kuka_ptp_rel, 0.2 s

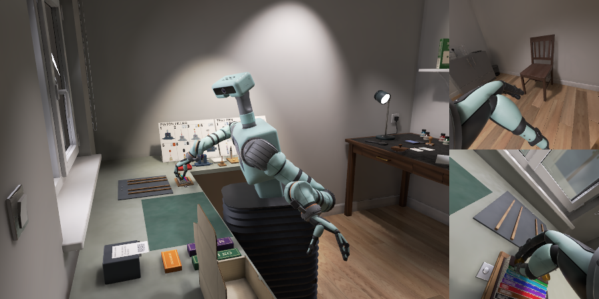R joints -9 84 1 134 53 -62 80, 408 -367 43, 7 1 -100, 99 -9 6, 7, tips 10 29 104, 20 45 104, 5 51 106. L joints -40 7 77 138 55 -118 147, -48 628 116, 23 52 -82, 91 -42 -2, 81, tips 13 10 103, 18 -89 104, 3 -90 105. Torso joints 170. Base. Camera 316 1463 649, -9 -97 -24, -100 9 -2

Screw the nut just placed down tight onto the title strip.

R: PTP_REL {A1 3.37, A2 -2.08, A3 -2.28, A4 1.26, A5 0.23, A6 -8.63, A7 9.18}
R: GRIP(0.0)
R: SET_thumb({thumb_x 0.4, thumb_y -4.8, thumb_z 2.0})
R: SET_index({index_x 0.2, index_y 3.8, index_z 2.0})
R: SET_middle({middle_x -0.1, middle_y 1.7, middle_z 1.0})
